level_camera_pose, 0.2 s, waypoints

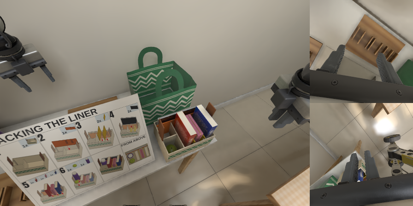R 339 305 192, 17 98 -1, -5 0 -100, 15. L -404 300 344, -12 99 13, 71 -1 70, 64. Base. Head 0 50. Camera 574, 0 77 64, 100 0 0
R585576298517598499495500400015 L399575336488599513571499570064 B500500500 E500500

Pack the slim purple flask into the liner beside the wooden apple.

L399575336488599513571500570064 B505500537
